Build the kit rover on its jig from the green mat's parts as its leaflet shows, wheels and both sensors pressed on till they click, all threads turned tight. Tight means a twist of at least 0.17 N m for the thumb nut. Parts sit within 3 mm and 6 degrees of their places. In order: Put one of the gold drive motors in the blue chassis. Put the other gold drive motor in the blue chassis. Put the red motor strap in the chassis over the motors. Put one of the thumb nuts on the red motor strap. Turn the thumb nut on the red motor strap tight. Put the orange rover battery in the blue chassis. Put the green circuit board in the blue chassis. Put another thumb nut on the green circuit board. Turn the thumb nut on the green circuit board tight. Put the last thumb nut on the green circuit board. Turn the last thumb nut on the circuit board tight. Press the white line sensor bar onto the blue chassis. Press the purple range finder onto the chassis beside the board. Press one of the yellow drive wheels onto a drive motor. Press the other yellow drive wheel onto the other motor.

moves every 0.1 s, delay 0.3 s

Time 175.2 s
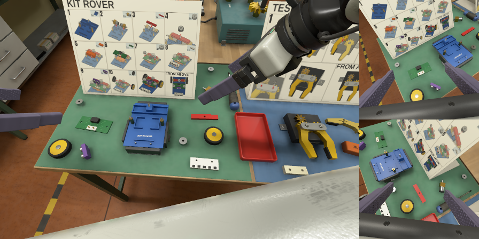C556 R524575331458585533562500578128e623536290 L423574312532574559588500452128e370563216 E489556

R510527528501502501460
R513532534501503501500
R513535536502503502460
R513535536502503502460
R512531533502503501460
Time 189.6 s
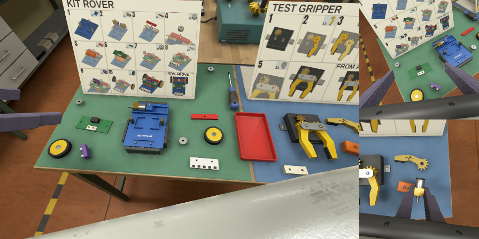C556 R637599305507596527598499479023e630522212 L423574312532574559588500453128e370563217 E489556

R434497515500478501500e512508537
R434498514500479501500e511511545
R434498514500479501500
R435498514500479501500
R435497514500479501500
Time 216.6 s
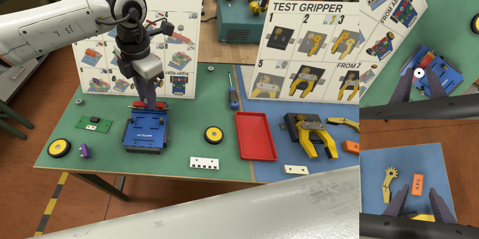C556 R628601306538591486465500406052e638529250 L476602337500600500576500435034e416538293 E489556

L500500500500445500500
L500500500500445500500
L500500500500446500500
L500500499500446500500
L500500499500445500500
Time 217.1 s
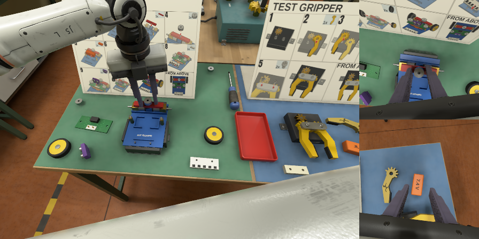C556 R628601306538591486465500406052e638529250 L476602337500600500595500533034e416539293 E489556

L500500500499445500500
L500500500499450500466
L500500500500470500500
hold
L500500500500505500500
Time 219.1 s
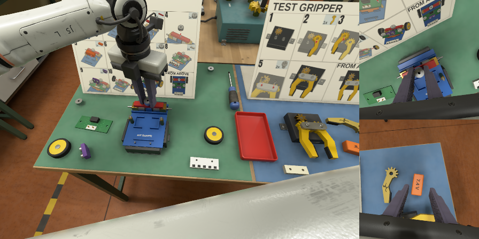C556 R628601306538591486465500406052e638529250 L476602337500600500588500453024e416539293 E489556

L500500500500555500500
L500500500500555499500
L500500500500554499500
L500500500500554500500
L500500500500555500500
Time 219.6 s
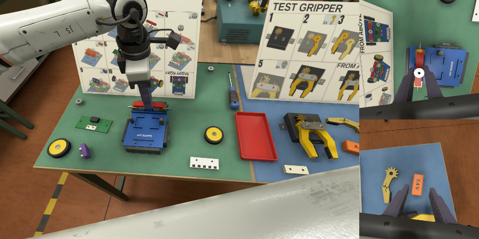C556 R628601306538591486465500406052e638529250 L476602337499600500504500400024e416538293 E489556

L500500500500555500500
L500500501501554500500
L500500501501554500500
L500500500500555500500
L500500500500555500500
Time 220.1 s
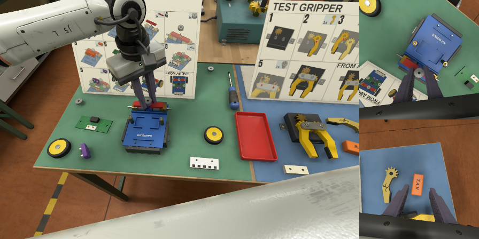C556 R628601306538591486465500406052e638529250 L476602337500600500416500446024e415538293 E489556

L500500500500555500500
L500500500500551500500
L500500500500531500500
L500500500500510500500
L501500500500502500500
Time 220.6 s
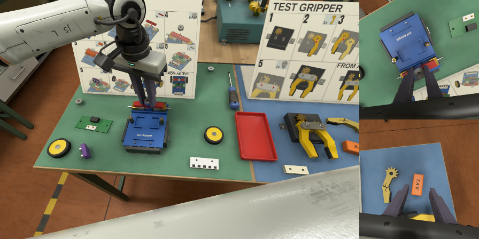C556 R628601306538591486465500406052e638529250 L476602337500600500411500546024e415537293 E489556

hold
hold
L500500500500499500510
L500500500500498500509
L500500500500493500500
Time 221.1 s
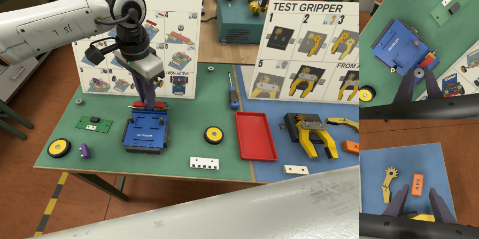C556 R628601306538591486465500406052e638529250 L476603337500600500428500569024e416537293 E489556

L500500500500485500500
L500500500500470500500
L500500500500457500500
L500500500500451500500
L500500500500449500500
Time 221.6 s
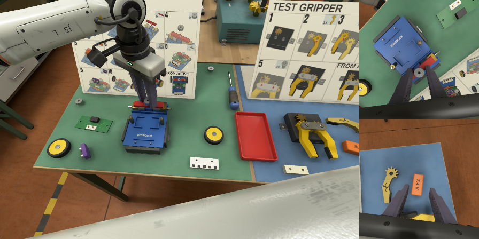C556 R628601306538591486465500406052e638529250 L476602337500600500416500555033e416537293 E489556

L500500500500449500500
L500500500500449500500
L500500500500450500500
L500500500500450500500
L500500500500449500500
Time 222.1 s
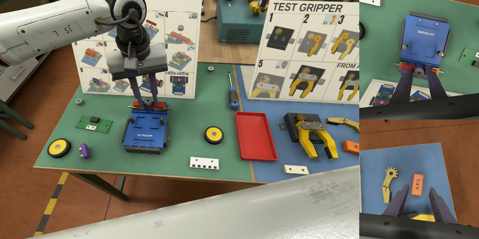C556 R628601306538591486465500406052e638529250 L476602337500600500407500464033e416537293 E489556

L500500500500449500500
L500500500500450499500
L500500500500450500500
L499500500500449500500
L500499500500449500500
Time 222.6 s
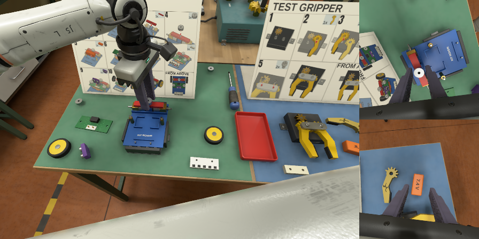C556 R628601306538591486465500406052e638529250 L476602337500600500477500403033e416538293 E489556

L500500500500449500500
L500500500500450500500
L500500500500450500500
L500500500500449500500
L500500500500449500500
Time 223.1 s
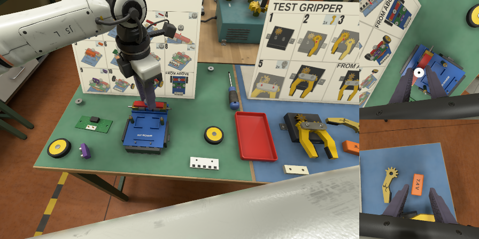C556 R628601306538591486465500406052e638529250 L476602337500600500567500426033e416538293 E489556

L500500500500450500500e500498500
L500500500500450500500
L500500500500449500500
L500500500500449500500
L500500500500449500500
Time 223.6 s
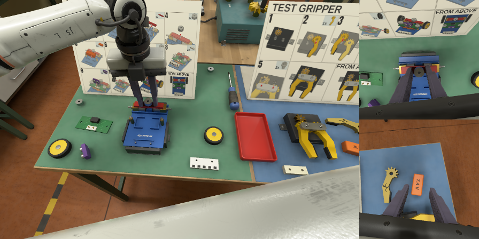C556 R628602306538591486465500406052e638529250 L476603337500600500599500513033e416540293 E489556

L500500500500450500500
L500500500499450500500
L500500500499449500500
L500500500500453500467
L500500500500472501500
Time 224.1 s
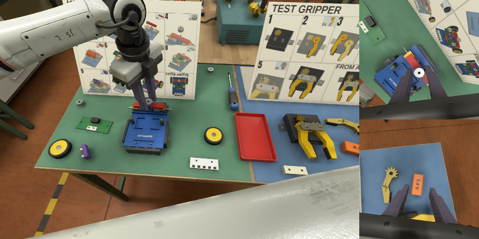C556 R628602306538591486465500406052e638529250 L476603337500600500553500585033e415540293 E489556

L500500500500492500500
L500500500500505500500
L500500500500515500500
L500500500500532500500
L500500500500547500500
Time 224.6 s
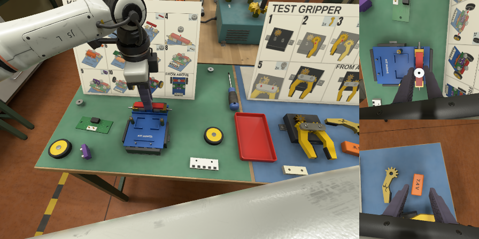C556 R628602306538591486465500406052e638529250 L476603337500600500494500600024e416541293 E489556

L500500500500553500500
L500500500500554500500
L500500500500555500500
L500500500500555500500
L500500500500554500500
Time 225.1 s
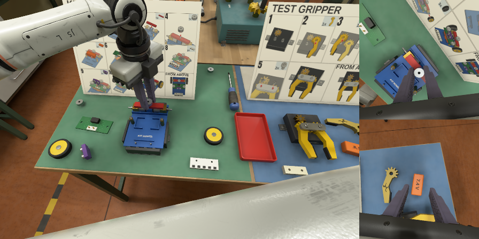C556 R628602306538591486465500406052e638529250 L476603337500600500564500577023e416540293 E489556

L500500500500554500500
L500500500500555500500
L500500500500555500500
L500500500500555500500
L499500500500554500500
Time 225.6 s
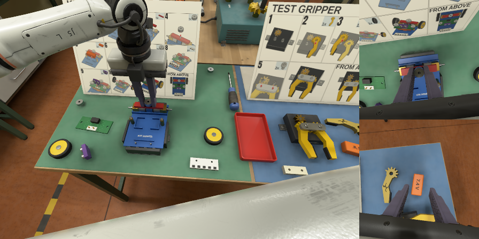C556 R628602306538591486465500406052e638529250 L476604337500600500599500483023e416539293 E489556

L499500500500554500500
L500500500500555500500
L500500500500555500500
L500499500500554500500
L500499500500554500500
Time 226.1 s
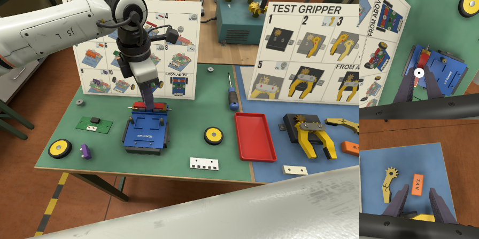C556 R628602306538591486465500406052e638529250 L476604337500600500535500406023e416539293 E489556

L500500500500555500500
L500499500500555500500
L500499500500555500500
L500499500500554500500
L500499500500554500500
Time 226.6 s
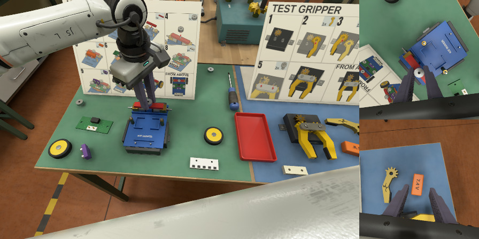C556 R628602306538591486465500406052e638529250 L476604337500600500436500423023e416538293 E489556

L500499500500555500500
L500499500500555500500
L500499500500554500500
L500500500500551500500
L500500500500532500500
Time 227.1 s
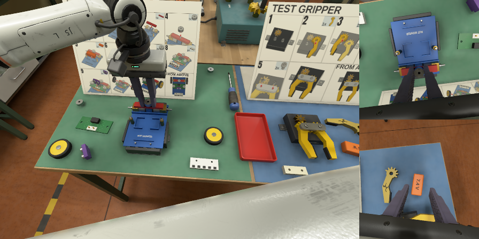C556 R628602306538591486465500406052e638529250 L476604337500600500401500516023e415538293 E489556

hold
hold
L500499500500500500500
L500499500500500500510
hold
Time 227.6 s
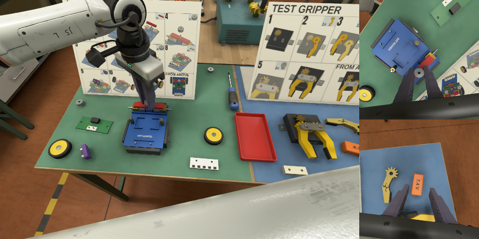C556 R628602306538591486465500406052e638529250 L476604337500600500427500569023e415538293 E489556

L500499500500498500500
L500499500500493500500
L500500500500486500500
L500501500500469500500
L500500500500453500500
L501500500500447500500
L501500500500446500500
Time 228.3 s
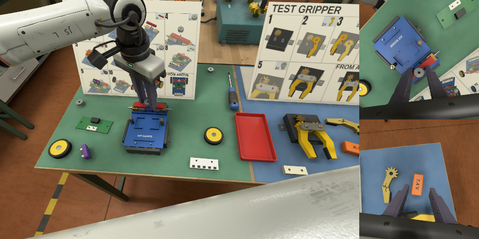C556 R628602306538591486465500406052e638529250 L476604337500600500416500555033e415537293 E489556

L500500500500446500500
L499500500500446499500
L500500499500445499500
L500500500500445500500
L500500500500446500500
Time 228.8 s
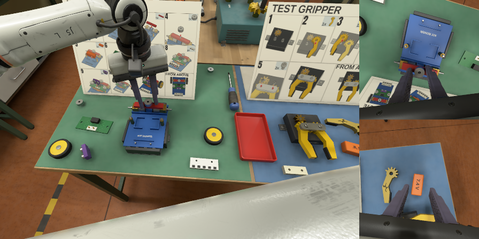C556 R628602306538591486465500406052e638529250 L476603337500600500409500458033e416538293 E489556

L500500500500446500500
L499500500500445500500
L500500500500445500500
L500500500500446499500
L500500500500446499500
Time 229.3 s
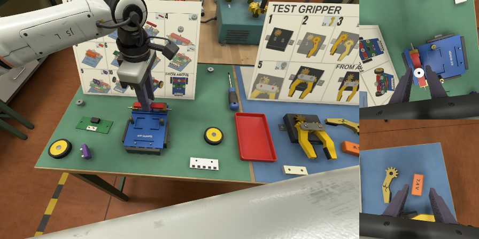C556 R628602306538591486465500406052e638529250 L476604337499600500491500400033e416538293 E489556

L500500500500445500500
L500500500500445500500
L501500500500446500500
L500500500500446500500
L500500500500446500500
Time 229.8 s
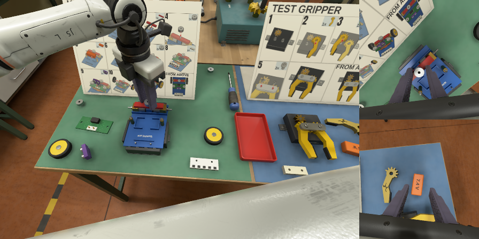C556 R628602306538591486465500406052e638529250 L476603337500600500582500443033e416539293 E489556

L500500500500445500500
L500500500500445500500
L500500500500446500500
L500500500500446500500
L500500500500445500500e501498501
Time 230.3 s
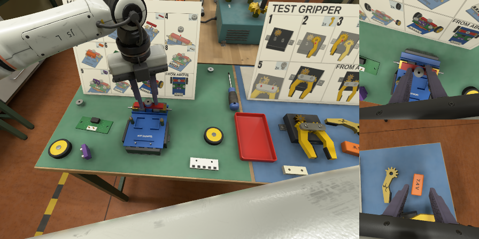C556 R628602306538591486465500406052e638529250 L476603337500600500591500542033e416540293 E489556

L500500500499445500500
L499499500499450500467
L500499499500470500500
hold
L500501500500505500500
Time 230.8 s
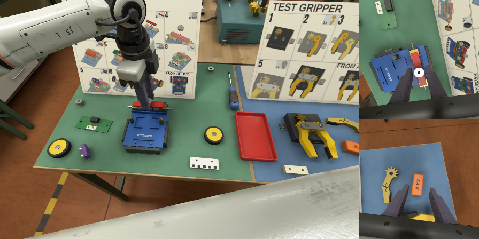C556 R628601306538591486465500406052e638529250 L476602337500600500510500599033e416539293 E489556

L500501500500515500500
L500501500500532500500
L500501500500547500500
L500501500500553500500
L500501500500555500500
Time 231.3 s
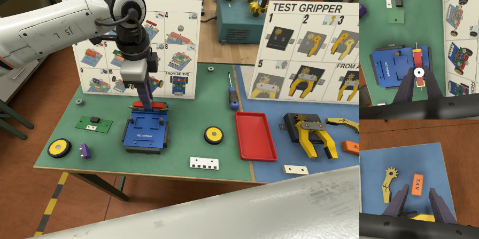C556 R628601306538591486465500406052e638529250 L476602337500600500510500599024e416539293 E489556

L500501500500555500500
L500501501500554500500
L500501501500554500500
L500501501500555500500
L500501501500555500500
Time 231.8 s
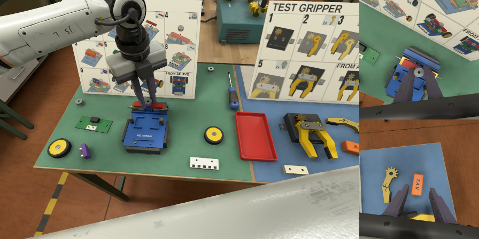C556 R628601306538591486465500406052e638529250 L476602337500600500590500544024e416539293 E489556

L500501501500555500500
L500501501500554500500
L500501501500554500500
L500501501501555500500
L500501501501555500500
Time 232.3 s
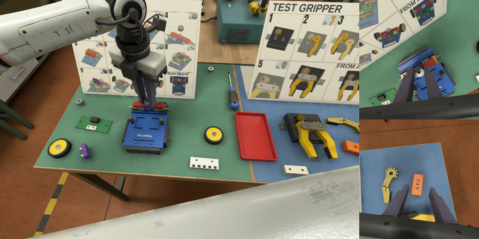C556 R628601306538591486465500406052e638529250 L476602337500600500583500444024e416538293 E489556

L500501501500554500500
L500500501500554500500
L500500500500555500500
L500501500500555500500
L500500500500555500500
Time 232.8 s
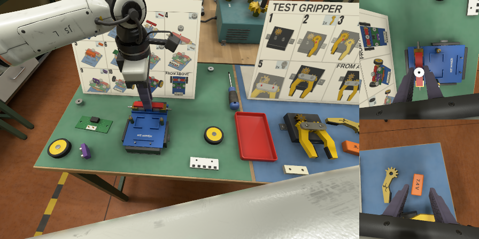C556 R628601306538591486465500406052e638529250 L476603337500600500494500400024e416538293 E489556

L500500500500554500500
L500500500500554500500
L500500500500555500500
L500500500500555500500
L500500500500554500500
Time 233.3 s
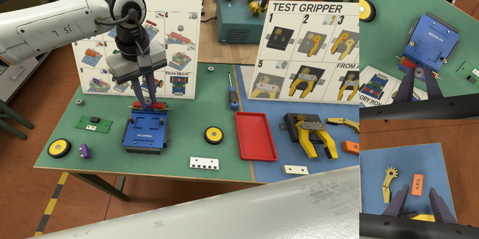C556 R628601306538591486465500406052e638529250 L476603337500600500410500455024e415537293 E489556

L500500500500554500500
L500500500500551500500
L500500500500532500500
L500500500500511500500
hold
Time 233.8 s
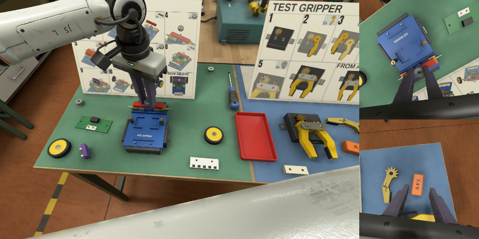C556 R628601306538591486465500406052e638529250 L476603337500600500411500546024e415537293 E489556

hold
L500500500500499500510
L500500500500498500509
L500500500500493500500
L500500500500485500500
L500500500500470500500
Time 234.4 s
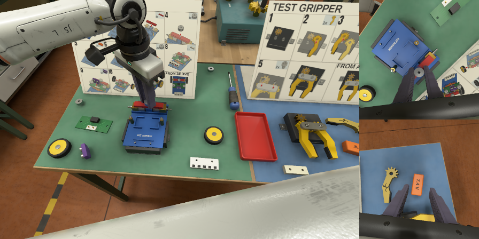C556 R628601306538591486465500406052e638529250 L476603337500600500427500569024e416537293 E489556

L500500500500457500500
L500500500500451500500
L500500500500450500500
L500500500500450500500
L500500500500450500500
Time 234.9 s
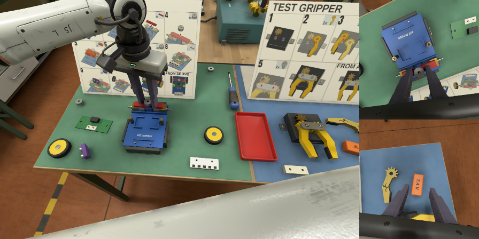C556 R628601306538591486465500406052e638529250 L476603337500600500403500522033e416537293 E489556

L500500500500450499500
L500500500500449499500
L500500500500449500500
L500500500500450500500
L500500500500450500500
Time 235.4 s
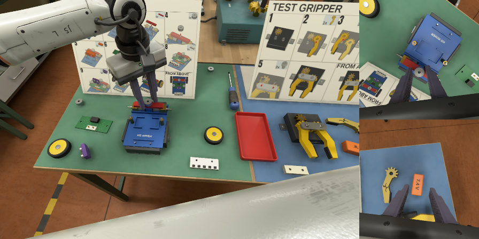C556 R628601306538591486465500406052e638529250 L476603337500600500426500433033e415537293 E489556

L500500500500450500500
L501500500500450500500
L500500500500450500500
L500500500500450500500
L500500500500449500500
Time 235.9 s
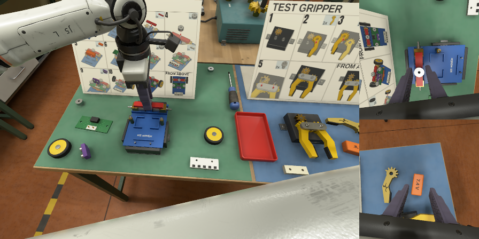C556 R628601306538591486465500406052e638529250 L476603337500600500513500401033e416538293 E489556

L500500500500449500500
L500500500500450500500
L500500500500450500500
L500500500500450500500
L500500500500450500500
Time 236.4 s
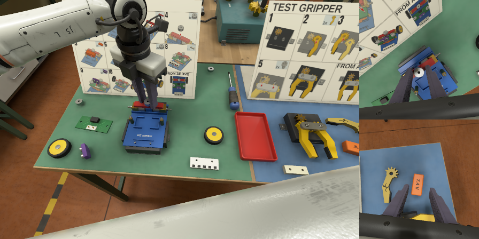C556 R628601306538591486465500406052e638529250 L476603337500600500589500455033e416539293 E489556

L500500500500450500500
L500500500500450500500
L500500500500450500500
L500500500500449500500
L500500500500453500467
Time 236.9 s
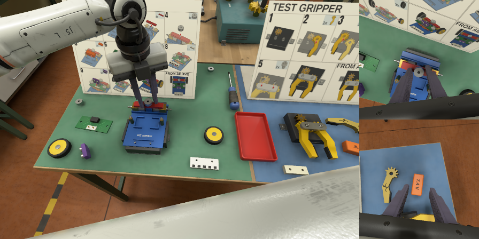C556 R628601306538591486465500406052e638529250 L476603337500600500592500539033e416539293 E489556

L500500500499472500500
L500500500499492500500
L500500500500505500500
L500500500500515500500
L500500500500532500500
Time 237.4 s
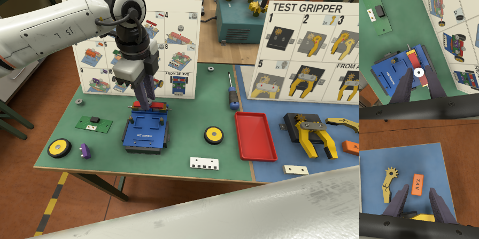C556 R628601306538591486465500406052e638529250 L476602337500600499534500594024e416540293 E489556

L500500500500546500500
L500500500500552500500
L500500500501553500500
L500500500501553500500
L500500500500554500500
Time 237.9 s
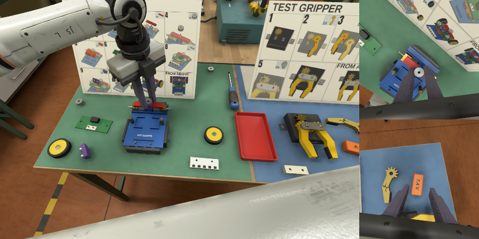C556 R628601306538591486465500406052e638529250 L476602337500600499578500562024e416540293 E489556

L500500500500554500500
L500500500500553500500
L500500500500553500500
L500500500500553500500
L500500500500553500500
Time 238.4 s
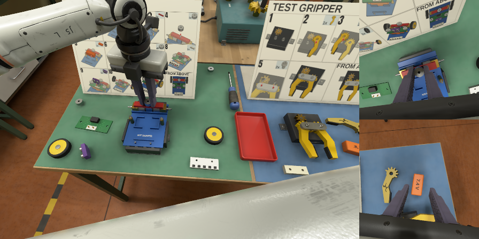C556 R628601306538591486465500406052e638529250 L476603337500600500594500466024e416539293 E489556

L500500500500554500500
L500500500500554500500
L500500500500553500500
L500500500500553500500
L500500500500554500500
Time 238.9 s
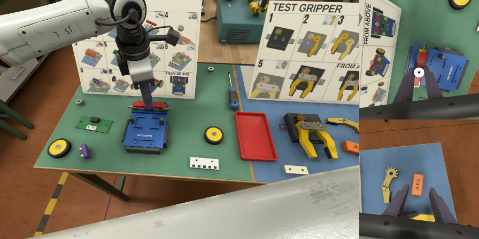C556 R628601306538591486465500406052e638529250 L476603337500600500520500402024e416538293 E489556

L500500500500554500500
L500500500500554500500
L500500500500554500500
L500500500500554500500
L500500500501554500500
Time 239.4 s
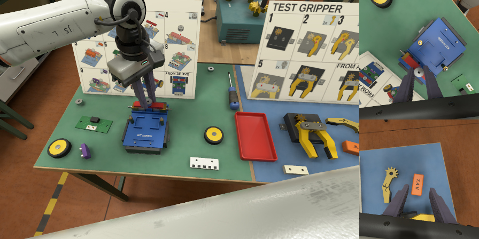C556 R628601306538591486465500406052e638529250 L476603337500600500427500432023e415538293 E489556

L500500499501554500500
L500500499500555500500
L499500500500551501500
L500500501500531501500
hold
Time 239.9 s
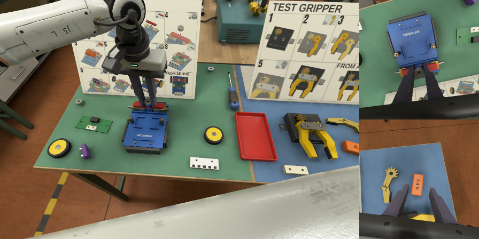C556 R628601306538591486465500406052e638529250 L476603337501600500404501526024e415537293 E489556

L499500500500502500500
hold
L499500500500502500500
L499500500500507500500
L499500500500511500500
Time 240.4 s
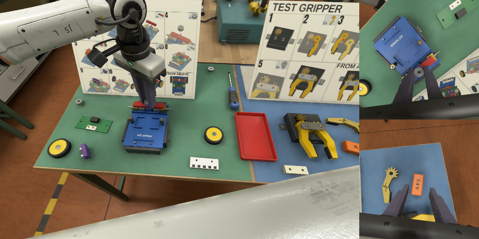C556 R628601306538591486465500406052e638529250 L476603337500600500420500560024e416537293 E489556

L500500500500508500500
hold
hold
R505510500 L500500500500501500500
R509521499500499499500
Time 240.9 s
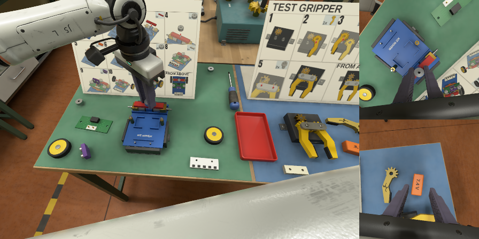C556 R628601306538591486465500406052e638529250 L476603337500600500427500568024e415537293 E489556

R512526498
R511526498
R509522497
R507516498
R503508499
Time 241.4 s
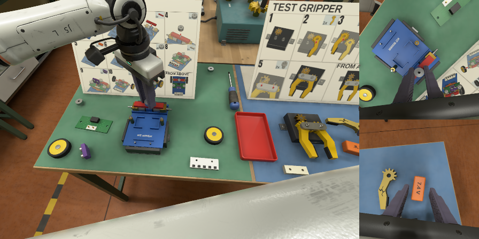C556 R631609305539591486466500406052e638529250 L476603337500600500427500569024e416537293 E489556

R501502500
hold
R500500500500500500460 L500500500500500500510
R500500500500500500460 L500500500500500500509
R500500500500500500460
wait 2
